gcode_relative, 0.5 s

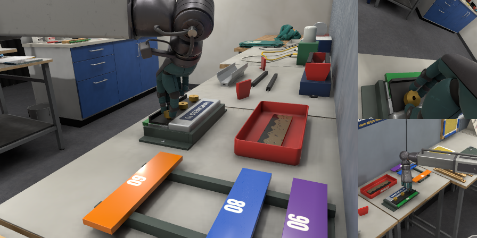R 699 -15 59, 0 0 -100, -29 96 0, 19, tips 15 30 121, 24 64 123, 6 64 123, -8 30 75, -17 31 67. Base. Camera 686 -621 262, 5 94 -35, 100 -7 -4

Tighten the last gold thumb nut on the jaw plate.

G91 G1 X-0.4 Y-0.2 Z-0.1 A-0.1 B0.1 C-37.4 S4.2
M100 (thumb) 0.5 1.4 -0.2
M100 (index) -0.4 -0.9 -0.1
M100 (middle) 0.3 -1.2 -0.2
M100 (ring) 0.3 -1.6 -5.9
M100 (little) 0.6 -1.3 -5.5
